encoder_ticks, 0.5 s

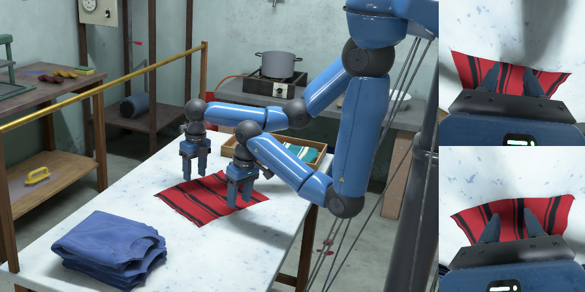R joints -26 35 62 0 -97 -128, 582 28 38, 0 0 -100, -44 -90 0, 51. L joints -16 -6 119 1 -108 -10, 390 124 39, 8 -4 -100, 44 90 0, 50. Torso joints 670. Base. Camera -20 1340 759, 34 -86 -39, -92 -39 5
1753,2447,2754,2048,943,592,51,1867,1978,3407,2057,814,1937,50,670,0,0,2048

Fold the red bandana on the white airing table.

1755,2454,2738,2049,952,592,51,1869,1984,3397,2056,816,1933,50,670,0,0,2048
